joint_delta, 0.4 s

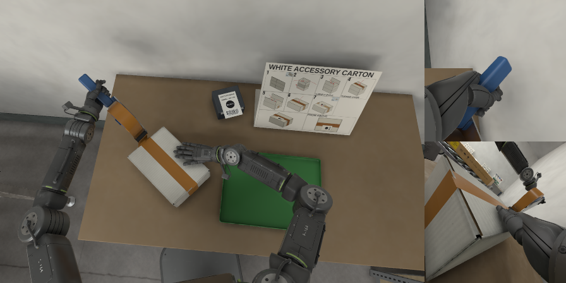R joints 47 45 -74 90 106 -29 -60, 511 -81 63, 16 31 -94, 28 90 35, 25, tips 47 87 63, 23 120 81, 4 129 86, -15 121 82, -33 104 70. L joints 63 32 -64 57 59 -9 132, 785 184 275, 63 -75 17, -68 -44 59, 0, tips 29 -57 83, 18 -40 97, 4 -24 69, -7 -22 70, -17 -28 72. Torso joints 738. Base. Camera 237 -105 1066, 32 -5 -95, -17 -99 0

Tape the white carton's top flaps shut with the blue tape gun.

R513495480492476496526485t500500500i500491509m500488511r500500500l500500501 L516500467488553506487500t500480472i498507496m500500495r500499494l504504492 B500500500
